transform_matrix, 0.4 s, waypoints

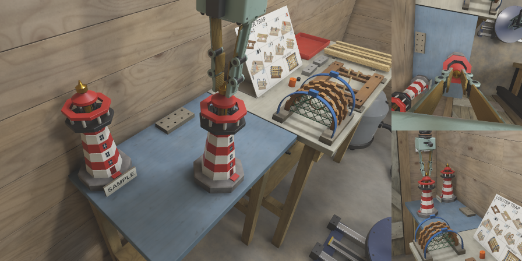R 717 583 323, 0 0 -100, -100 -2 0, 27. Camera 375 1061 664, 52 -57 -64, -74 -67 0
matrix: 0.019 -1.000 0.002 0.717 -1.000 -0.019 -0.004 0.583 0.004 -0.002 -1.000 0.323; gripper: 0.027

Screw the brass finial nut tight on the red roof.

matrix: -0.239 -0.971 0.006 0.717 -0.971 0.239 -0.001 0.583 -0.001 -0.006 -1.000 0.323; gripper: 0.000
